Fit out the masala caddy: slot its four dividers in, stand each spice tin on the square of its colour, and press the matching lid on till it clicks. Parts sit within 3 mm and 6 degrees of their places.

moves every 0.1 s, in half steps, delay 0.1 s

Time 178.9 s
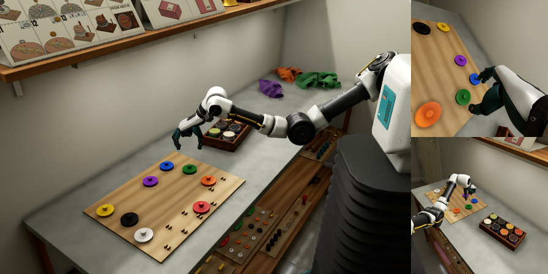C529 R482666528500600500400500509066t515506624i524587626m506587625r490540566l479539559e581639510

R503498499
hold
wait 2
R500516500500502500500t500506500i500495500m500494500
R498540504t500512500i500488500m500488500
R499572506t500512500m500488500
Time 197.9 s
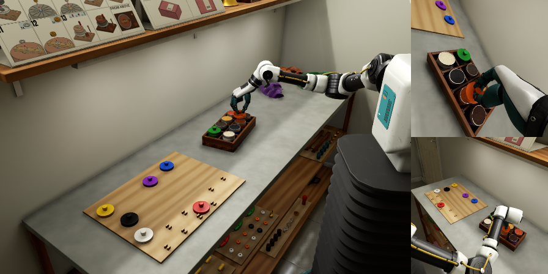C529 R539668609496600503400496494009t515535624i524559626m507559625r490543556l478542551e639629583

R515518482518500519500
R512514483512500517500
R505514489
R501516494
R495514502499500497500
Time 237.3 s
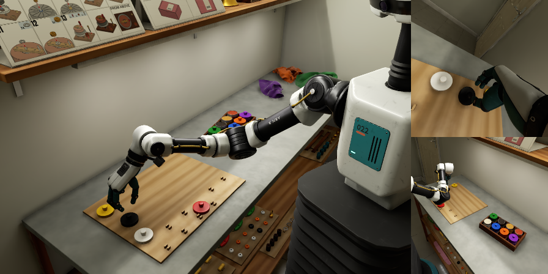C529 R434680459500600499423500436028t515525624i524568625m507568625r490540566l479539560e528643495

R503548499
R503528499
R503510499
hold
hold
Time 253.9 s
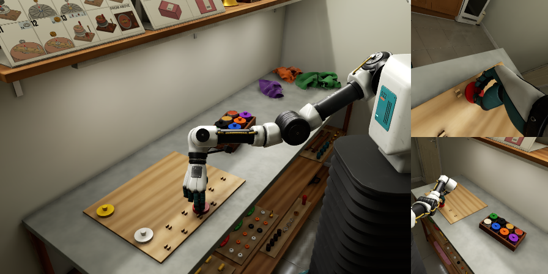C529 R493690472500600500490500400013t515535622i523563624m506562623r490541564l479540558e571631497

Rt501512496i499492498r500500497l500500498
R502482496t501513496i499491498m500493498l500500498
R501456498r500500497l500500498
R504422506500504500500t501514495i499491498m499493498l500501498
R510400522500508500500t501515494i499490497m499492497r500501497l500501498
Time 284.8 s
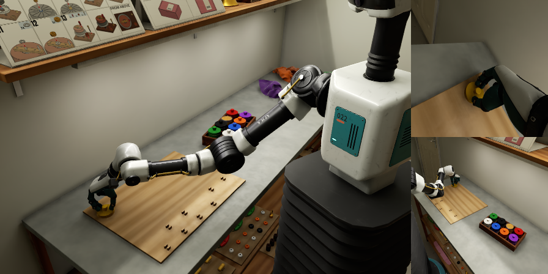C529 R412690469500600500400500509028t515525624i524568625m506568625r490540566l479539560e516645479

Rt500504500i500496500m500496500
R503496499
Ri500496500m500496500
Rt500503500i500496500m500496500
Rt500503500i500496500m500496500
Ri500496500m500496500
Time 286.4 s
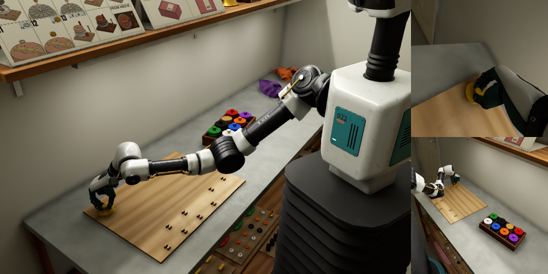C529 R412688469500600500400500509010t515534624i524559625m507558625r490540562l479540556e516645479

R515406505r500500497l500500498
R535406516
R553416524500502500500t502515495i498491497m500493497r500501497l500501498
R560444527t502517494i498490497l500501498
R556468523500502500500t502519493i498489496m500492496l500501498
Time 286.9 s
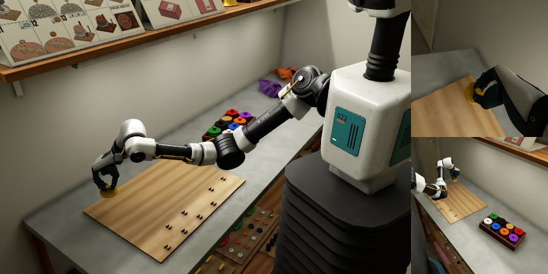C529 R419669473500600500400500510010t515533624i523558625m506558624r490541558l479541553e517646485

R535488514r500501499l500501498
hold
hold
Rm500492497r499501499
hold
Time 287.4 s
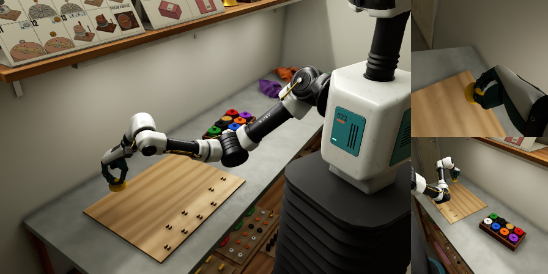C529 R424667475500600500401500510009t515534624i524558625m506558624r490542557l478542551e521648492

B499499498
B494496491
B487492480
B480488469
B473484459
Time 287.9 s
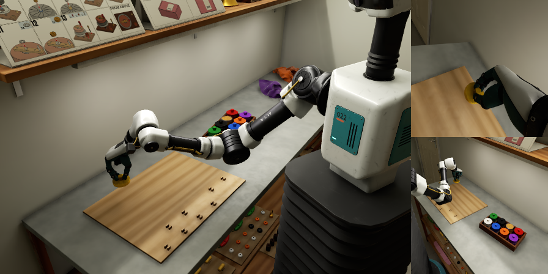C529 R427667485500600500401500514009t515534624i524558625m507558625r490542556l478542551e523648497

B468481451
B463478443
B459476437
B457476434
B455475432
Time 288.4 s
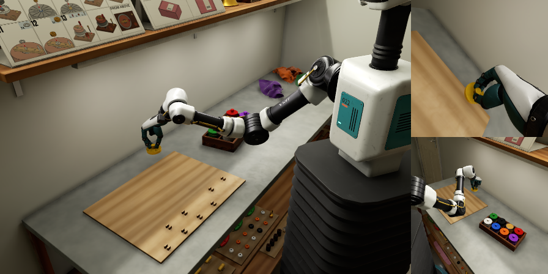C529 R450667537500600500406500533009t515534624i524558625m507558625r490542556l478542551e545648528

B455475430
B456475433
B459476436
B461478441
B466480447
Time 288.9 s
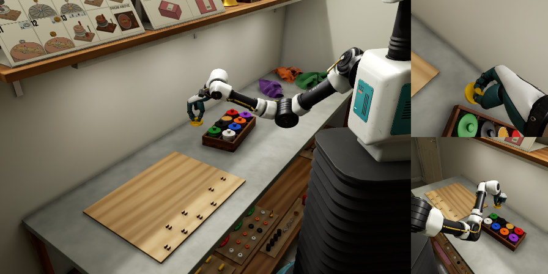C529 R492667593500600500416500555009t515534624i524558625m507558625r490542556l478542551e582648561

B471483456
B477486464
B484491475
B492495486
Rt503518493r500501500
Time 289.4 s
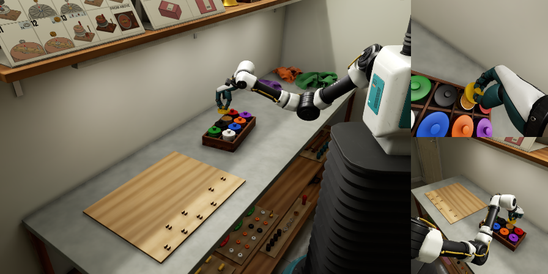C529 R521666619499600500424500565009t515534624i524558625m507558625r490542556l478542551e608649576

hold
hold
hold
hold
hold
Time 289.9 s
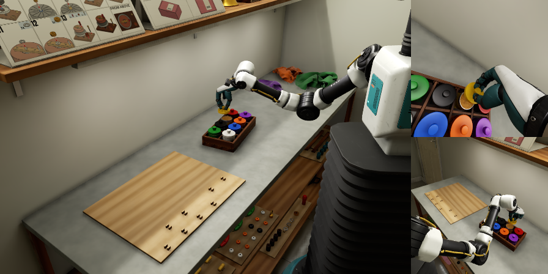C529 R520667619500600500424500566009t515534623i524558625m507557625r490543556l478542551e609648577

hold
hold
hold
hold
hold
hold
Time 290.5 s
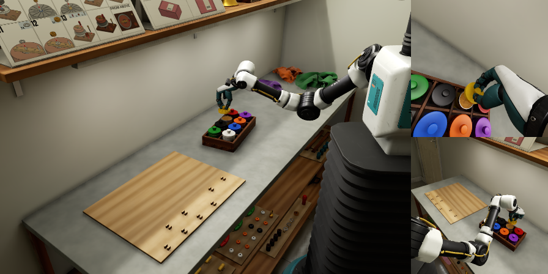C529 R521667619500600500424500566009t515534623i524558625m507557625r490543556l478542551e609648577

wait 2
R522500486501500503500
R538504473504500506500
R538514473509502515500
R523520482513502524500
R510524492514502526500
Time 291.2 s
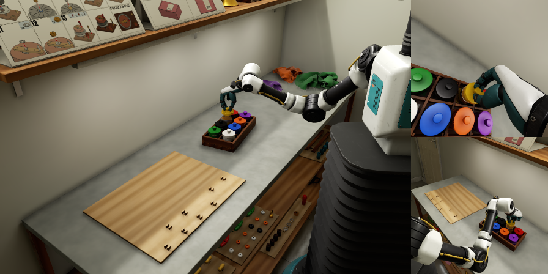C529 R525668616496600503425495566009t515534623i524558625m507557625r490543556l478542551e617652578

R505520494512500523500t502518494i498488495
R502518496507500514500
R501518498
R495512502498500499500
R491506505496500494500
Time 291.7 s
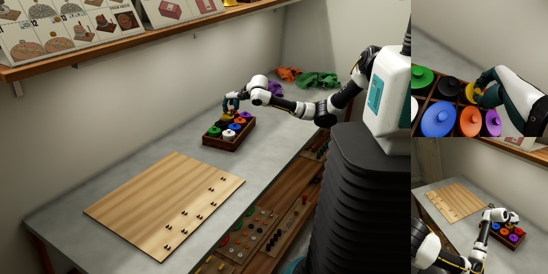C529 R526674615481598510427479565009t515533624i524557625m507557625r490543556l478542551e628657576

R490502507491500485500
R490504507486500478500
R491504505484500477500
R494506504487500481500
R497510501492500488500
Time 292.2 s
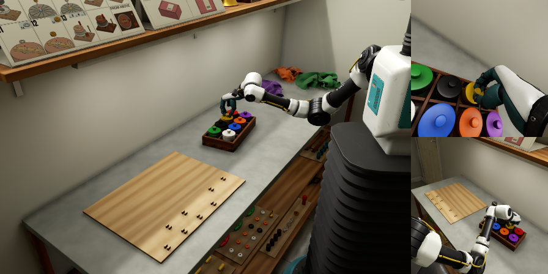C529 R524676617493600502426493567009t515533624i524557625m507557625r490543556l478542551e619654576

R498514499
R501522498
R501530498
R501534498
R501538498t502520493i498492497m499493496
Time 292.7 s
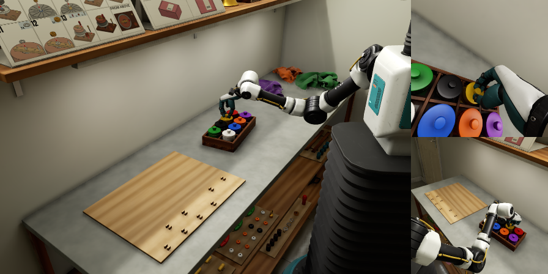C529 R524677617497600499425499567009t515533624i524557625m507557624r490543556l478542551e616653576

R501540498
R501538498
R501526498
R501512498
R501494498
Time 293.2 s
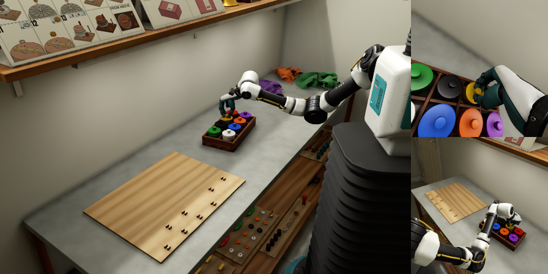C529 R524677617497600499425499566009t515533623i524557625m506557624r490543556l478542551e615652576

R501478498
R502468496
R502464495
R502474495
R503484497
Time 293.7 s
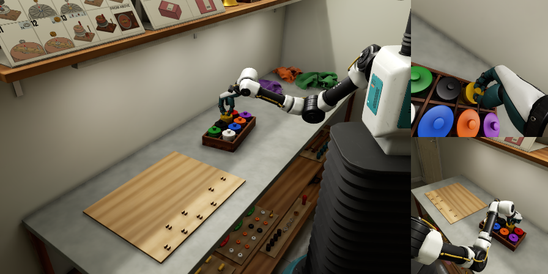C529 R523674617498600498425500567009t515534623i524558625m506557624r490543556l478542551e615652577

hold
R501494498
R501494498
hold
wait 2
R501512498
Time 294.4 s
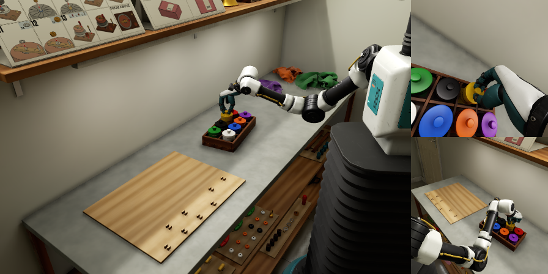C529 R524672617498600499425500567009t515534623i524558625m506557624r490543556l478542551e615652577

R501526498
R502530496
R503518497
R503508497
hold
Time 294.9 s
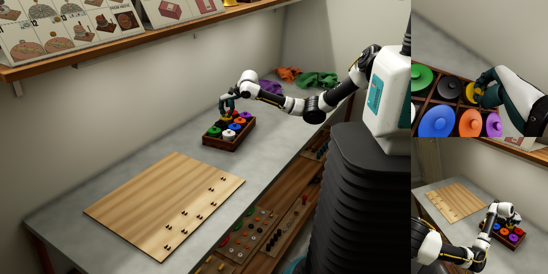C529 R523677617498600499425500567009t515534623i524558625m506557624r490543556l478542551e616653576

hold
R501498498t501514495i498492497m500494497
R501494498t500505499i499497499m500498499
R501492498t500499500i500501500m500501500
R503486497t500497500i500503500m500503500
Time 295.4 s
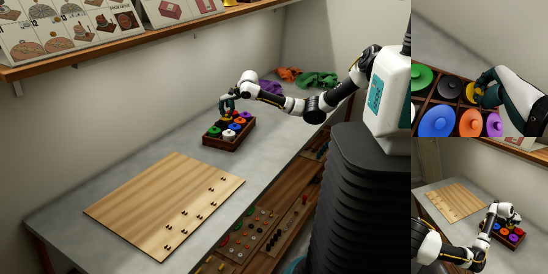C529 R523677617498600499425499567010t515533624i524559625m506558624r490543556l478542551e616653576

R503470497t500496500i500505500m500505500
R507448499t500493500i500509500m500509500r500498503l500498504
R528424502t500495500i500507500r500499503l500499503
R556408508501500498500m500505501r500498506l501498506
R583406511l501500503
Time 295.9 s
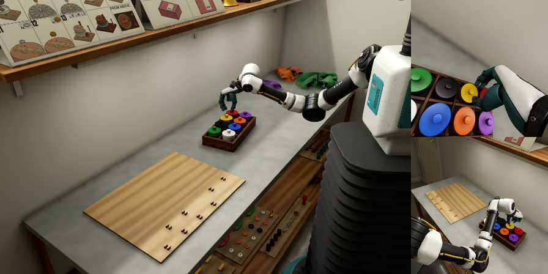C529 R526667617498600499426499567027t515526624i524568625m506567624r490542559l478540554e616651579

R593414513501500498500t500500501r500500502l500500503
R579434509501500498500r500500502l500500502
R557450504r500500502
R531472499499500497500
R514486498r500500502l501500501
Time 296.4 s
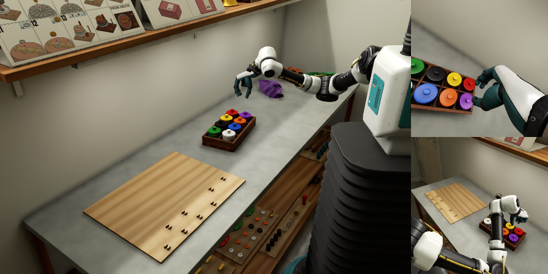C529 R544651620499600500426499567028t515526625i524568625m506568625r490541564l478540558e635638600

R503494497
hold
Ri499500500r500499501l500499501
hold
hold
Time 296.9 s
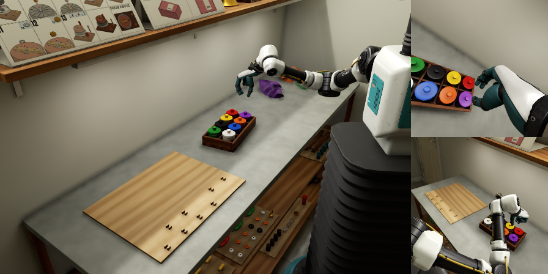C529 R545650620500600500426500567028t515526625i524568625m506568625r490540566l479539559e638635603

hold
hold
hold
hold
hold
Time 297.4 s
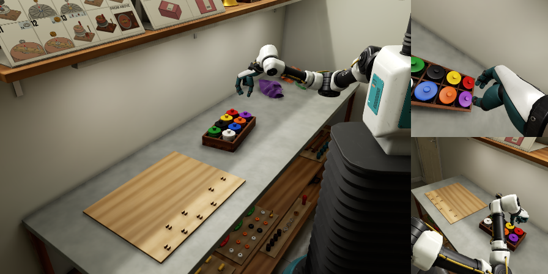C529 R545650620500600500426500567028t515526625i523568625m506568625r490540566l478539560e638635603

done
